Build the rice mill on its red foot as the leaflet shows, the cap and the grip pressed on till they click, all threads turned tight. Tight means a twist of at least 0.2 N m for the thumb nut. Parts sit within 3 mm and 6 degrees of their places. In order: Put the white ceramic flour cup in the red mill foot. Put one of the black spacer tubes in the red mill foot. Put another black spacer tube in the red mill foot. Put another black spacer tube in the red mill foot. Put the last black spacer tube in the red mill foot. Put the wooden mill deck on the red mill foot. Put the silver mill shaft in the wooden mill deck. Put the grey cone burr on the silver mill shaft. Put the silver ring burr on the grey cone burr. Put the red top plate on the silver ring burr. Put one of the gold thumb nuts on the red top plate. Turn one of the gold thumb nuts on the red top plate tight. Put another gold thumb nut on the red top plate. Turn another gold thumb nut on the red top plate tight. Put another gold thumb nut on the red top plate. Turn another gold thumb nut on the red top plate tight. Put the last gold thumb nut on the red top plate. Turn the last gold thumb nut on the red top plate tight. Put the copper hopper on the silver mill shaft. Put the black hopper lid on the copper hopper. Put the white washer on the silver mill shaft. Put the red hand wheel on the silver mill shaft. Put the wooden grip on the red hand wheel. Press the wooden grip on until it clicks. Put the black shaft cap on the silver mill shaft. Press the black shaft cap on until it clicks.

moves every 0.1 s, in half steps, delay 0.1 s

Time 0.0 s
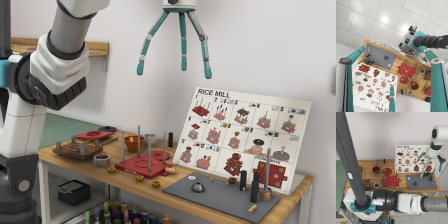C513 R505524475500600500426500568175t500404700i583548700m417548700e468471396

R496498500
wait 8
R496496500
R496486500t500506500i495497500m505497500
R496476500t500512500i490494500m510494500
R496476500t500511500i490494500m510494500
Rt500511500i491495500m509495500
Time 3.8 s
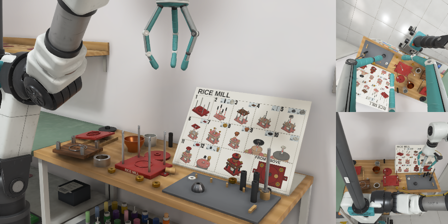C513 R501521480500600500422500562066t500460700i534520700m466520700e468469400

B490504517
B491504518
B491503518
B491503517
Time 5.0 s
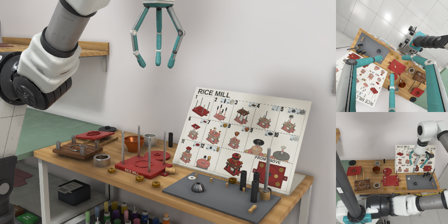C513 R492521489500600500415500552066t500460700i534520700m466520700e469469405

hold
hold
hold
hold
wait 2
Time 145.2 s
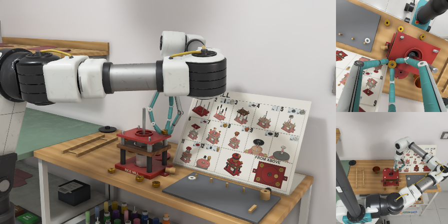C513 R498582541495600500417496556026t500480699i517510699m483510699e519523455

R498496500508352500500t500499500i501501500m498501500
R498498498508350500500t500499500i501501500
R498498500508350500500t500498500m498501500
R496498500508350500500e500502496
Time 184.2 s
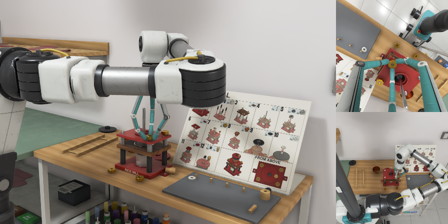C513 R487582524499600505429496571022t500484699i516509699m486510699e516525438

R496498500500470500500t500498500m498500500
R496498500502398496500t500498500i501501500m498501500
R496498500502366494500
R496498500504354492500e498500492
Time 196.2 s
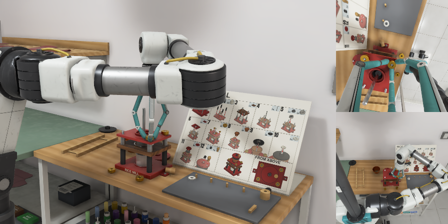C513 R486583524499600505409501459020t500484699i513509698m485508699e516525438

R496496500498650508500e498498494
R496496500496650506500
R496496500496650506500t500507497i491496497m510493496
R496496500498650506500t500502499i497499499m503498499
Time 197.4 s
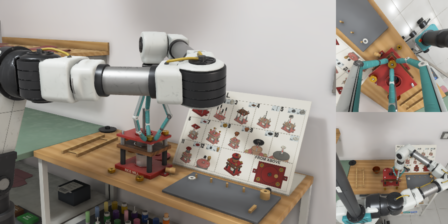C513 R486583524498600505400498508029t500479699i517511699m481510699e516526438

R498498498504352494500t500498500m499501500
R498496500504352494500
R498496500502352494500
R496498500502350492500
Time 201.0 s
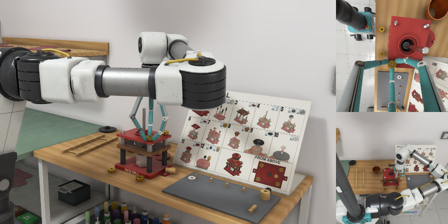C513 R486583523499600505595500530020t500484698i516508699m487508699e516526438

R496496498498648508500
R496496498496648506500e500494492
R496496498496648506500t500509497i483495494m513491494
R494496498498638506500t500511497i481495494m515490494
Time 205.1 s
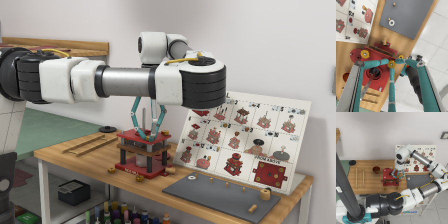C513 R486583523499600505431503428018t500483698i513507699m486508699e516526438

hold
Ri468483484m533481483
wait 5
R496496500500502500500
R494496500500512500500
R494496500500526500500
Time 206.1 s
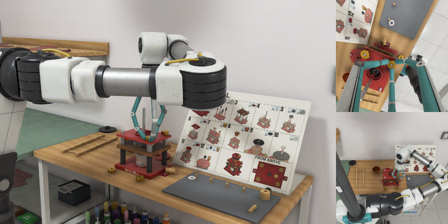C513 R486583523499600505430502429018t500484698i513507698m486508699e516526438

R494496500500534502500i467484484
R494496500500540502500
R494496500500542502500i465487484m531479484
R492496500500542502500
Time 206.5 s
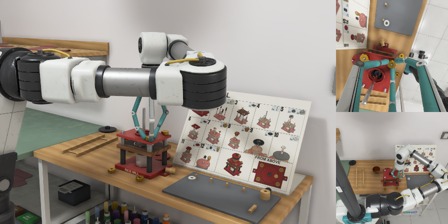C513 R486583524499600505417502445018t500484698i515504699m489510698e516526438

R492496500500542502500i463490484m528477484
R492496500498542502500
R492494500498542502500i461494484m526475485e500494494
R492494500498540502500i460495484m525474485
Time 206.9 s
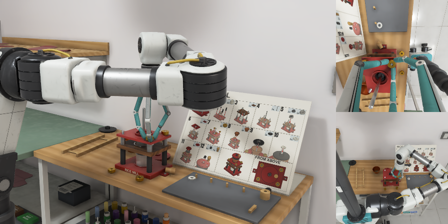C513 R486583524499600504406500465018t500484698i516502698m490511698e516526439

R492494500500534502500i460496484m525473484
R492496500500526500500
R492496502500520500500i460496483m524471484
R496496500500516500500i468485484m522473485
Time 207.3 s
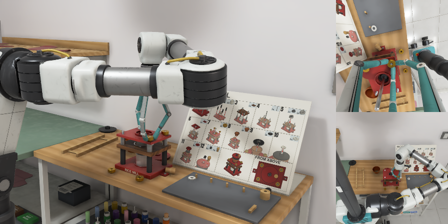C513 R485583524499600505402500481016t500482698i500513696m492509698e516525439

R496496498500516500500i485480491m521473485
R494496494500516502500i496484496m525491489
R488496495500522502500t500518495i503492502m518506497
R488496497498528502500t500513497i508496504m512510500
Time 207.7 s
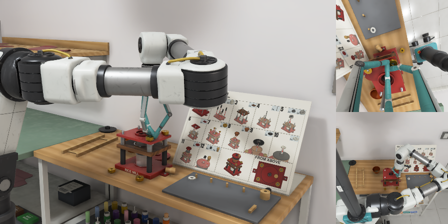C513 R486583525499600505400500490014t500486697i487500690m494487692e516525439

R488496497498524502500t500509499i511499505m507512502
Rt500506499i514500505m504514503
Rt500505499i516502506m502515504
Rt500504499i516503506m500515504
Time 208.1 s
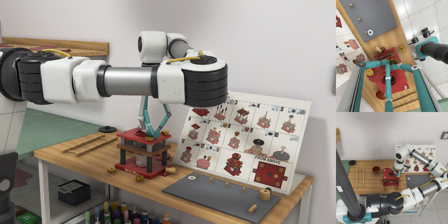C513 R486582525499600505400499501012t500484699i491501692m493489694e516525440

Rt500503499i516503506m499515504
Rt500502499i517504506m498515503
R496498498500500500500m499514503
hold
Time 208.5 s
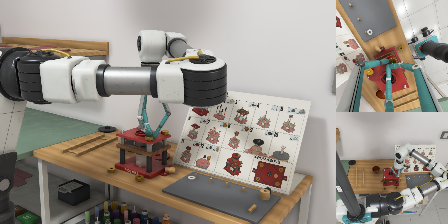C513 R485582525499600505400499501010t500482700i496501692m488502698e516525440

hold
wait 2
R498498498500500500500
hold
hold
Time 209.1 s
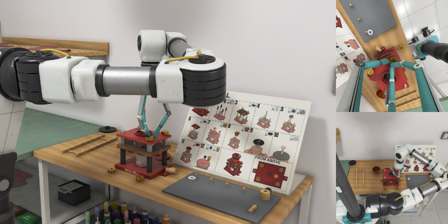C513 R486582525499600506400499502008t500483699i500502694m490506699e516525440

hold
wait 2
Rt500497500i513505504m496502500
Rt500492501i519509505m489506501
Rt500489501i521511505m487507501
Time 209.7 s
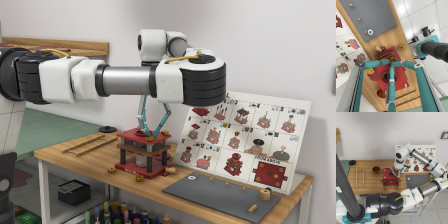C513 R486581526499600506400499502016t500480699i505504695m486508699e516525440

Ri521511505
Ri522511505
Ri523512505
Ri523512505
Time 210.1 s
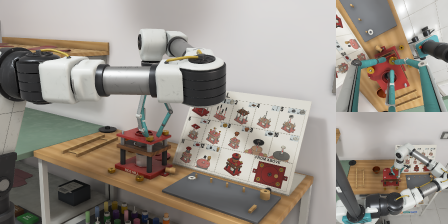C513 R486581526499600506400499502034t500472700i514509696m477513700e516525440

Ri524512506
Ri525512506
R496504494i526513506
R494502490498498500500i528513506
R491498486496498500500i528513506
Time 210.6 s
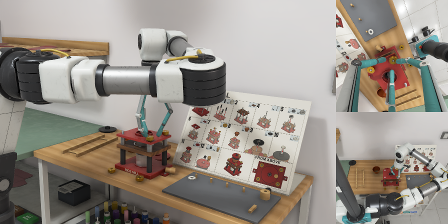C513 R486581525499600505400499502049t500472700i534519701m477513700e516525440

R494488490i499499500
R494484496i484492498
R496486500i484492497
Ri491496498
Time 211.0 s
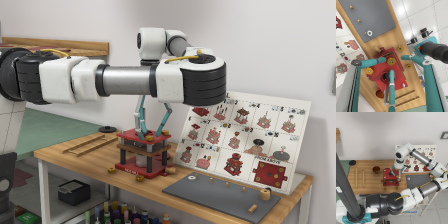C513 R485580524499600505400499501044t500472700i528515700m477513700e516525440

hold
Ri498499500
hold
Rt500503500m502499500
R500500498t500504499i497498499m503498499
R502504496t500511497i487493496m513493496
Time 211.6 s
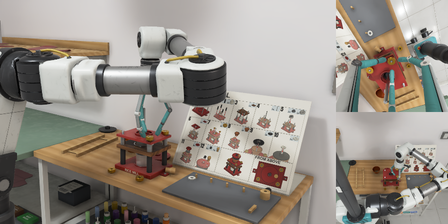C513 R485579524499600504400499501038t500475700i523513699m478512699e516525440

R504512496500502500500t500502500i497498500m502499500
R502518496500500500500t500506499i494497499m506497499
R500518498500482500500t500497501i504502502m495503502
R498514500502460498500t500499500i501501501m498501501
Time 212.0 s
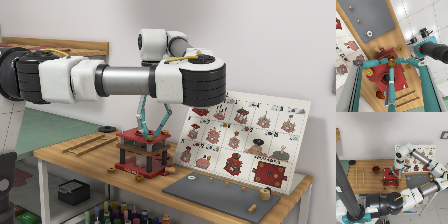C513 R486582524499600504400499501023t500482698i516509698m485509698e516525439

R496508500502458498500t500498501i498499501
Rt500499501m499500501
Rt500501500i498499500m502499500
R496498500500496500500t500512496i486492495m516491495
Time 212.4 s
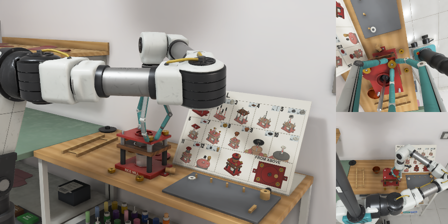C513 R486583524499600505402499482027t500479700i515509699m482510700e516526438

Rt500522492i474485488m528484488
Rt500523491i470483485m530483486
Rt500515495i479487490m521489491
Rt500514496
hold
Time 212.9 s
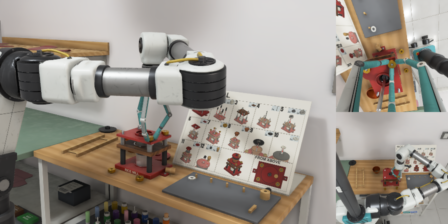C513 R486583524498600505402499481019t500484698i513508698m486507698e516526438

hold
R498496498
hold
Rt500514495m522491491
R498496500500502500500
R496496500500512500500
R496496500500526500500
R496496500500536500500
R496496500498540502500
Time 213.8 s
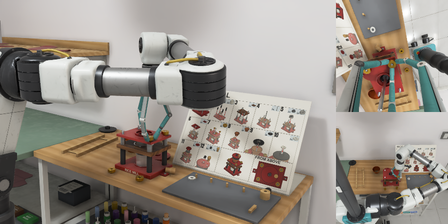C513 R486583524498600505401499489019t500484698i514507698m487508698e516526438

R496496500498540502500i476488490
R496496500498542502500t500516494i473488488m521487490
R494496500500542502500t500519493i468488486m523484488
R494496500500542502500t500522492i464487484m525481487
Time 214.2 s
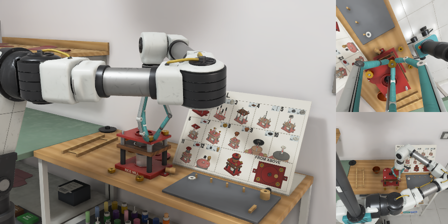C513 R486583524498600504401498511019t500484697i517505698m490510698e516526439

R494496500500542502500i462488483m524480487
R494494500500542502500i462490483m523479487
R494494504500534500500i463492484m524477486
R494494504500526500500
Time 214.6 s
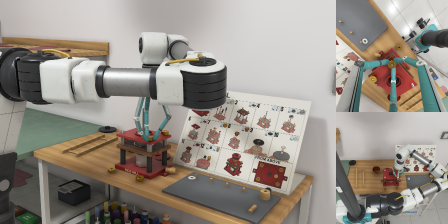C513 R486583524498600504406497534018t500484697i515502698m490512698e516526439

R494494504500518500500i463495485m522474487
R496494504502516500500t501522492i462497485
R496494504502514500500t501522492i462498485m521472487
R496494506502516502500t501522492i461499485m520471486
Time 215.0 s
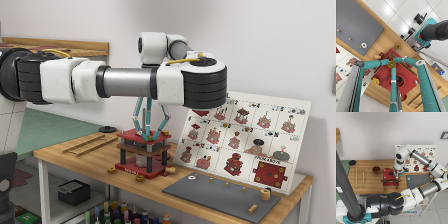C513 R486583524499600504410497544018t500484697i515501698m491512698e516526439

R496494506500522502500t501522492i461500485m520470486
R496494508500530502500t501522492i461502485m519469486
R496494508500526500500t501522491i460503484m519468485
hold
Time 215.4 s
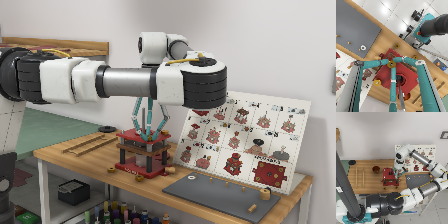C513 R486583524498600504416497554018t500484697i515501698m490512698e516526440

R496498500500500500500t501522492i459504484m518467485
Rt501522492i459505484m518465485
Rt501521492
Rt501521492m518464484
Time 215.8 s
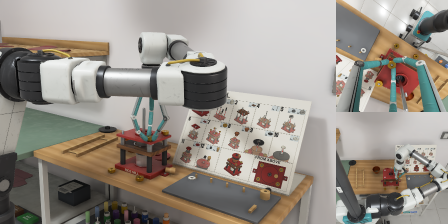C513 R486583523498600503417497556017t500485697i514502698m488511698e516526440

Rt501521492
R496498500500500500500t501521492i461504485
Rt501521492m524469484
Rt501521493m525470484
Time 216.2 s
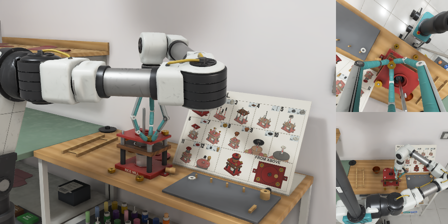C513 R486584523498600503417497555018t500485697i512505698m484507698e516526440

Rt501521493
Rt501520493
Rt501511496i479499493m516485493
Rt500501500i498500500m502498500
Rt500499500i501501500m499500500
Rt500499500m498500500
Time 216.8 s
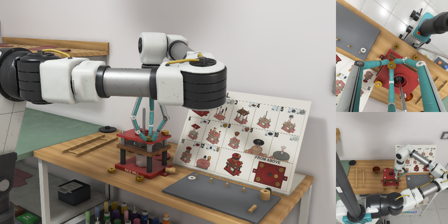C513 R486583523498600503416497555020t500483697i514504698m483508699e516526440

R498498500t500499500i500502500m498500500
hold
R498486500t500497500i501503500m497501500
R496460502
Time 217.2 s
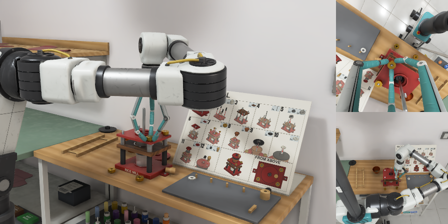C513 R486583523498600503417497555025t500481698i516506698m481509699e516526439

R496438502500488500500t500499499i501502499
R494432498500460500500t500501500
R494444496500430500500t500499501i504503501m500502500
R494466494500406500500t500497502
